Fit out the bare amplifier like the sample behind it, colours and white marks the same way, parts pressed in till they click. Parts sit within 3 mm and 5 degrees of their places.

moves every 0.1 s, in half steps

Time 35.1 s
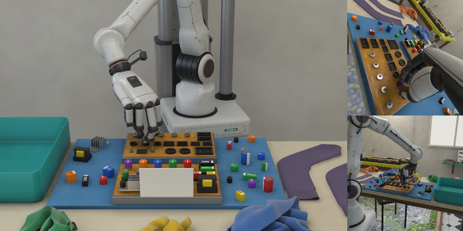C522 R475653599500600499563499422018t521547677i534586678m509586678r486557594l470556584e507545696

hold
R502498500500480500500t500506500i500494500m500495500
R502498498502464500500
R500500498502474500500t500506500i499494500m500495500
R500500500502492500500i499494500m500494500
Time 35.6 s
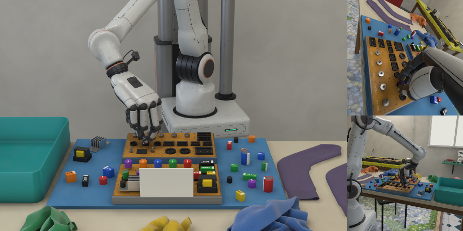C522 R475653599500600500575500434008t521551677i534580679m509581678r486557594l470555585e504547692

Rt500500499i500496500m500499500
Rt501508497i499497498m500497498r500500499l500500499
Rt502516495i499495497m499495496r500500496l501500496
Rt502521494i498493497m499492496
Rt502518494i498492497r500500496l501501496
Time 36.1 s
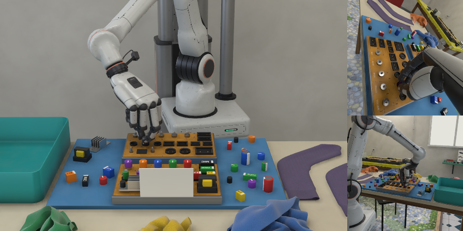C522 R475653599500600500575500434004t521554676i534580678m509580678r486557590l470555581e504547692

Ri498491497r500500496l501501496
Rr500500496
Rt501515495r500501496l500501497
Rr500501496l500501497
hold
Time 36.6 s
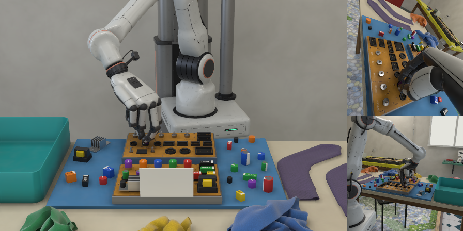C522 R475653599500600500575500434004t521554676i534579678m509580678r486557584l470557576e504547692

R500500500500498500500t502519494i497489496m500491496r500501496l500501497
R500500500500490500500t502523492i497487495m499489495
R500500502500482500500t502524491r499501497l500501498
R502508502500486500500r499502498l500501498
R502514502m500489495l500501499
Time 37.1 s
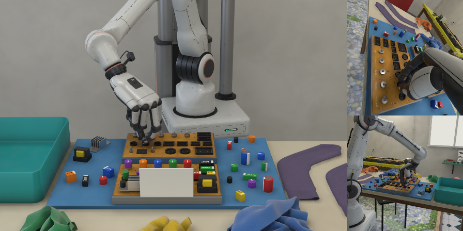C522 R475654599500600500581500442002t521555676i534579678m508579677r486559580l469559572e502547689

R502516502
R502520502r500502499
hold
hold
R502522502
R502524502
